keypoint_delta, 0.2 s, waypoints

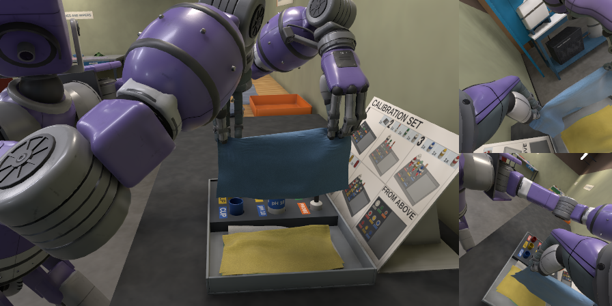R -18 185 574, 0 100 0, -6 0 100, 0, tips 14 44 124, 22 49 125, 7 54 127, -13 47 121. L 179 186 584, 0 100 1, -6 -1 100, 0, tips 13 -43 124, 22 -51 126, 4 -53 124, -13 -47 122. Base. Camera 480, -1 36 93, 100 3 0

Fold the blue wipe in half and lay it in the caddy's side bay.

R499500501501499501501499501t507540475i496476486m498484491r500500500 L500500502499499499499499499t509461476i496528485m501511494r500500500 B506489500
